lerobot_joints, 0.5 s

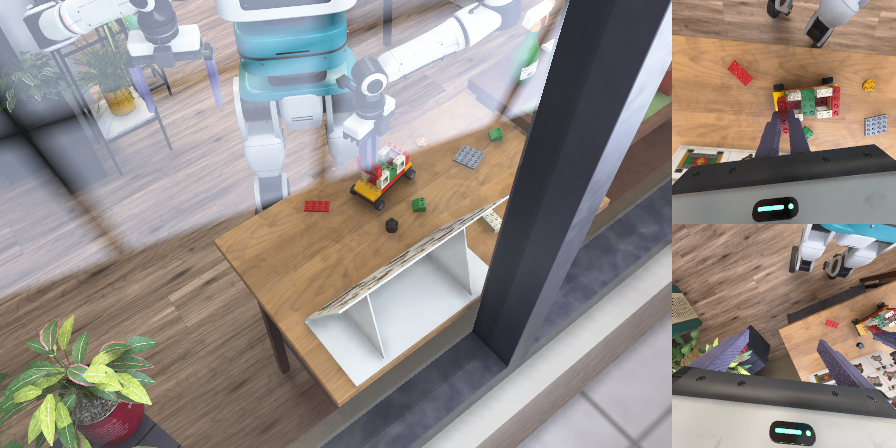R joints 98 51 -66 113 -72 115 -112, 377 -227 372, 0 0 -100, 0 100 0, 128. L joints 94 42 -108 117 -94 75 -60, 386 156 139, 0 0 -100, -70 71 0, 14. Torso joints 396. Base. Camera 1349 43 1215, -59 1 -81, 9 99 -5
{"right_j1.pos": 98.0, "right_j2.pos": 50.6, "right_j3.pos": -66.1, "right_j4.pos": 113.4, "right_j5.pos": -72.0, "right_j6.pos": 115.0, "right_j7.pos": -112.0, "right_grip.pos": 100, "left_j1.pos": 94.4, "left_j2.pos": 41.6, "left_j3.pos": -107.5, "left_j4.pos": 117.4, "left_j5.pos": -94.0, "left_j6.pos": 75.5, "left_j7.pos": -59.5, "left_grip.pos": 11, "t1.pos": 396.5, "forward.pos": 0.0, "left.pos": 0.0, "turn_left.pos": 0.0}

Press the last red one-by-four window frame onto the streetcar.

{"right_j1.pos": 98.0, "right_j2.pos": 50.6, "right_j3.pos": -66.1, "right_j4.pos": 113.5, "right_j5.pos": -72.0, "right_j6.pos": 115.0, "right_j7.pos": -112.0, "right_grip.pos": 100, "left_j1.pos": 91.2, "left_j2.pos": 40.6, "left_j3.pos": -109.1, "left_j4.pos": 115.8, "left_j5.pos": -97.6, "left_j6.pos": 73.1, "left_j7.pos": -59.1, "left_grip.pos": 6, "t1.pos": 396.5, "forward.pos": 0.0, "left.pos": -0.1, "turn_left.pos": 0.0}
